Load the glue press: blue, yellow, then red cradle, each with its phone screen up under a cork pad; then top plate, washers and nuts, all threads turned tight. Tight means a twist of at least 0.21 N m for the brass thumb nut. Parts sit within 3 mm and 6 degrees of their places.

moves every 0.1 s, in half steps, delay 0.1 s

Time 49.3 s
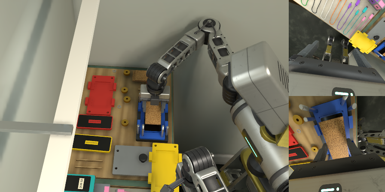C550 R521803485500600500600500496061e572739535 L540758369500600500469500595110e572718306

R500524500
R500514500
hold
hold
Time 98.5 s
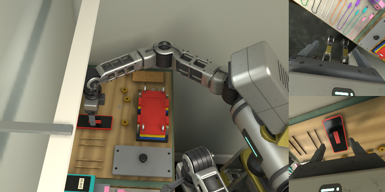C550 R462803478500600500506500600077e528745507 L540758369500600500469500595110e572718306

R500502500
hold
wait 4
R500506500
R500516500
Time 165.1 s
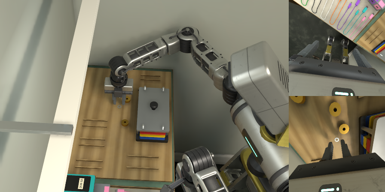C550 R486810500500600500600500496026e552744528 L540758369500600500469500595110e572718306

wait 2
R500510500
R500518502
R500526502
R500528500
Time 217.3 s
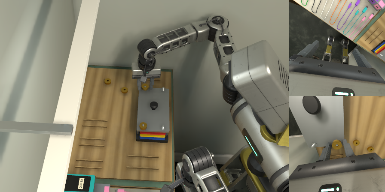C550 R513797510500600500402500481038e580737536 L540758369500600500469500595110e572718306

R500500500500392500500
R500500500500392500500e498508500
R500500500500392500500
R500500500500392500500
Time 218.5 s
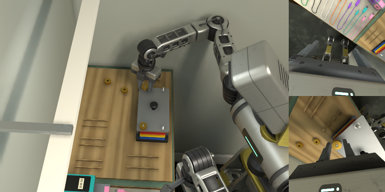C550 R512797510500600500589500454038e579736536 L540758369500600500469500595110e572718306

R500500500500390500500
R500500500500392500500
R500500500500392498500e498504500
R500500500500392498500
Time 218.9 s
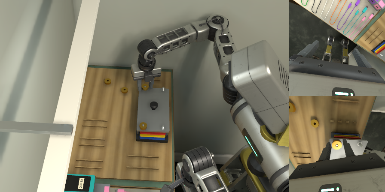C550 R512797510500600500594500535038e580736536 L540758369500600500469500595110e572718306

R500500500498392500500
R500500500498392500500
R500500500500392500500e498508500
R500500500500396500500
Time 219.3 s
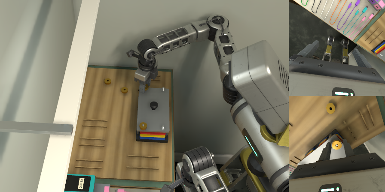C550 R513797510500600500538500593038e580736536 L540758369500600500469500595110e572718306

R500500500500414500500
R500500500500442500462
R500500500500490500500
R500500500500538500500
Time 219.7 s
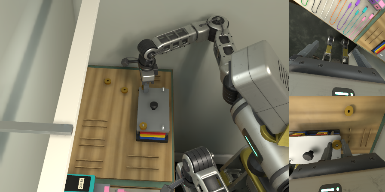C550 R512797510500600500485500599029e580737536 L540758369500600500469500595110e572718306

R500500500502576500500
R500500500500598500500
R500500500500606500500e498506500
R500500500500608500500
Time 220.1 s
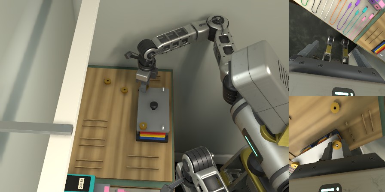C550 R512797510500600500543500590029e580736536 L540758369500600500469500595110e572718306

R500500500500608500500
R500500500500608500500
R500500500500608500500
R500500500502610500500
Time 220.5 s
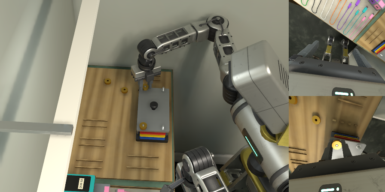C550 R512797510500600500596500529029e580737536 L540758369500600500469500595110e572718306

R500500500502610500500e498504500
R500500500500608500500
R500500500500608500500
R500500500500608500500
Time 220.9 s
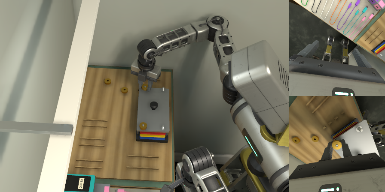C550 R512797510500600500586500449029e579737536 L540758369500600500469500595110e572718306

R500500500500608500500e498506500
R500500500502608500500
R500500500502608500500
R500500500500608502500
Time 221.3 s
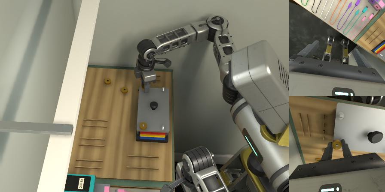C550 R512797510500600500521500402029e579737536 L540758369500600500469500595110e572717306

R500500500500608502500
R500500500502610500500
R500500500502610500500e498506500
R500500500500608500500
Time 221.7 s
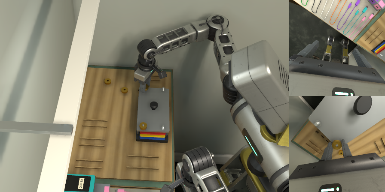C550 R512797510500600500442500419029e580736536 L540758369500600500469500595110e572718306

R500500500500608500500
R500500500502608500500
R500500500500608500500
R500500500500608500500e502504502
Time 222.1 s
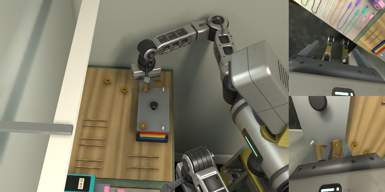C550 R512797510500600500401500487028e580736536 L540758369500600500469500595110e572718306

R500500500500608500500
R500500500500604500500
R500500500500586500500
R500500500500562500510
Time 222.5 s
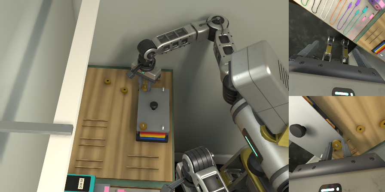C550 R512797510500600500421500562028e580736536 L540758369500600500469500595110e572718306

R500500500500534500500
hold
hold
hold
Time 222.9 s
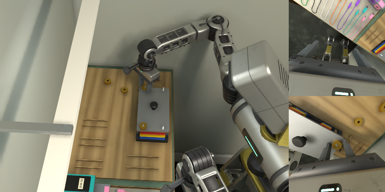C550 R512797510500600500436500577038e580736536 L540758369500600500469500595110e572718306

hold
R500500500500476500500
R500500500500450500500
R500500500500424500500e498508500
R500500500500404500500
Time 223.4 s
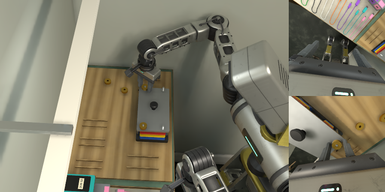C550 R512797510500600500419500558038e580736536 L540758369500600500469500595110e572718306

R500500500500394500500
R500500500500392500500
R500500500500392500500
R500500500500392500500e498506500
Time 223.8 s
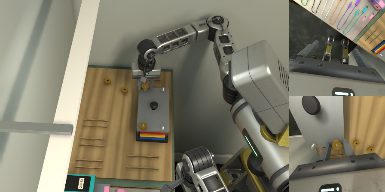C550 R512797510500600500402500482038e580736536 L540758369500600500469500595110e572718306

R500500500500392500500
R500500500500392500500
R502500500500392500500
R500500500500392500500
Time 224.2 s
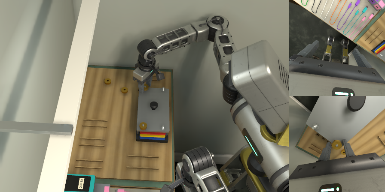C550 R513797510500600500447500415038e580737536 L540758369500600500469500595110e572717306

R500500500500390500500
R500500500500390500500e500504500
R500500500500392500500
R500500500500392498500
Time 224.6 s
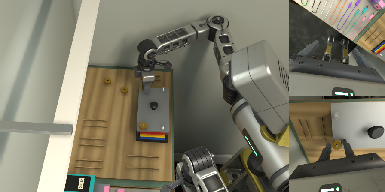C550 R513797510500600500527500404038e580736536 L540758369500600500469500595110e572718306

R500500500500392498500
R500500500500392500500e500502500
R500500500498392500500
R500500500500392500500
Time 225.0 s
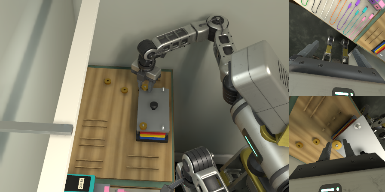C550 R513797510500600500589500455038e580736536 L540758369500600500469500595110e572718306

R500500500500392500500e498506500
R500500500500392498500
R498500500500392500500
R500500500500392500500
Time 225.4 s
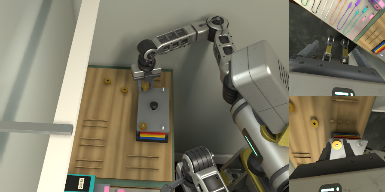C550 R512797510500600500594500535038e580737536 L540758369500600500469500595110e572717306

R502500500500392498500
R500500500500392498500
R498500500500392500500e502506502
R500500500498396500500
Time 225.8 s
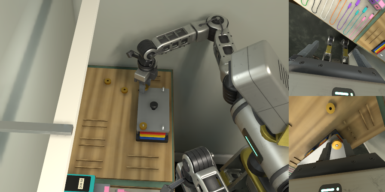C550 R512797510500600500538500593038e579736536 L540758369500600500469500595110e572718306

R500500500500414500500
R500500500500442500462
R500500500500490500500
R500500500500538500500
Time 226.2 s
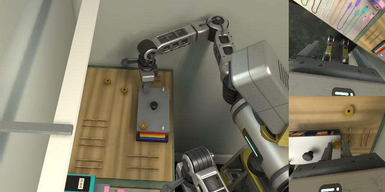C550 R512797510500600500485500599029e580737536 L540758369500600500469500595110e572718306

R500500500500574500500
R500500500500598500500e498506500
R500500500500608500500
R500500500500608500500
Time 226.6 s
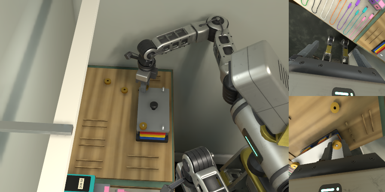C550 R512797510500600500544500590029e580737536 L540758369500600500469500595110e572718306

R500500500500608500500
R500500500500608500500
R500500500502608500500
R500500500502608500500e498504500
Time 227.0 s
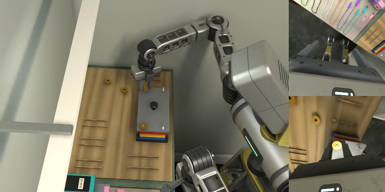C550 R512797510500600500596500529029e580736536 L540758369500600500469500595110e572718306

R500500500500608500500
R500500500500610500500
R500500500502610500500
R500500500500608500500e498506500
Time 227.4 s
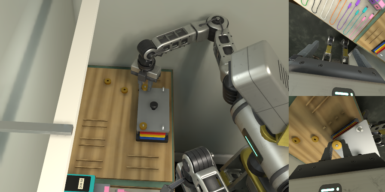C550 R512797510500600500586500449029e579736536 L540758369500600500469500595110e572718306

R500500500500608500500
R500500500502608500500
R500500500502608500500
R500500500500608502500
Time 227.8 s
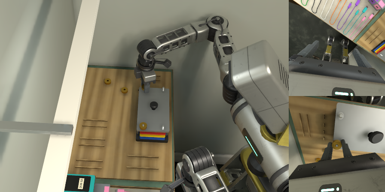C550 R512797510501600500521500402029e579737536 L540758369500600500469500595110e572717306

R500500500502608502500
R500500500502608500500e498504500
R500500500500608500500
R500500500502610500500
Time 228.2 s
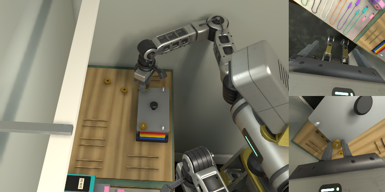C550 R512797510500600500442500418029e580736536 L540758369500600500469500595110e572718306

R500500500502610500500
R500500500500608500500e500502500
R500500500500608500500
R500500500500608500500
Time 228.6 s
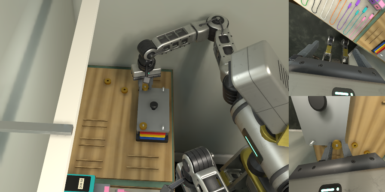C550 R512797510500600500401500488029e580736536 L540758369500600500469500595110e572718306

R500500500500608500500e502504502
R500500500500604500500
R500500500500586500500
R500500500502562500510
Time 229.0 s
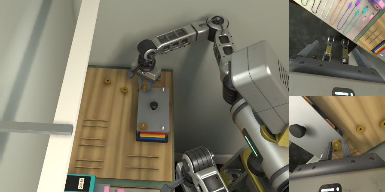C550 R512797510500600500421500562029e580737536 L540758369500600500469500595110e572718306

R500500500502534500509
R500500500500510500500
hold
hold
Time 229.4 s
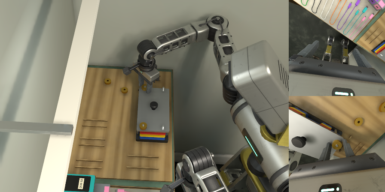C550 R512797510500600500437500577038e579736536 L540758369500600500469500595110e572718306

hold
R500500500500476500500
R500500500500450500500
R500500500500424500500
R500500500500404500500e500502500
